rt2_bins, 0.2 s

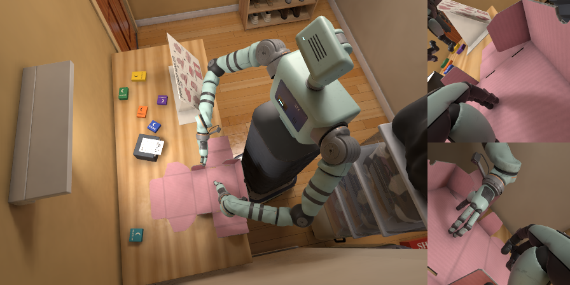R 440 -47 98, 24 22 -95, 39 87 30, 28, tips 13 11 91, 13 68 91, 5 36 62. L 419 117 13, 1 -2 -100, -4 100 -2, 81, tips 13 8 103, 18 -89 104, 3 -90 105. Base. Camera 539 344 1300, -14 -35 -93, -90 43 -2

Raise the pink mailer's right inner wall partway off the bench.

0 99 98 121 129 131 135 166 128 128 128 128 128 128 128 128 128 128 128 128 128 128 128 0 128 128 128 128 128 128 128 129 128 128 128 128
